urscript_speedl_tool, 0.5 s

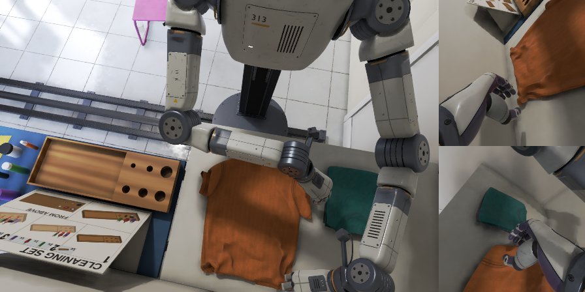R 273 815 125, 0 100 0, 88 -1 -48, 36, tips 15 21 124, 21 73 125, 4 72 125, -12 73 122, -28 75 109. L 211 813 -149, 1 97 -25, 100 0 5, 33, tips 15 -23 124, 21 -70 125, 4 -71 125, -12 -71 121, -28 -72 109. Base. Camera 893, -2 95 30, 100 2 0

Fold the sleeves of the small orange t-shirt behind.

speedl(in_tool([-0.003, 0.024, 0.087, 0.01, 0.00, -0.36]), a=5) # right
rq_move(180) # right
set_thumb([0.001, 0.001, -0.001]) # right
set_index([0.000, -0.003, 0.000]) # right
set_middle([0.000, -0.003, 0.000]) # right
set_ring([0.000, 0.000, 0.000]) # right
set_little([0.000, 0.000, 0.000]) # right
speedl(in_tool([0.020, -0.024, 0.090, 0.01, 0.12, 0.12]), a=5) # left
rq_move(217) # left
set_thumb([-0.001, -0.005, -0.001]) # left
set_index([0.000, 0.007, -0.002]) # left
set_middle([0.000, 0.005, -0.001]) # left
set_ring([0.000, 0.000, 0.000]) # left
set_little([0.000, 0.000, 0.000]) # left
set_base([0.000, 0.000, 0.000])
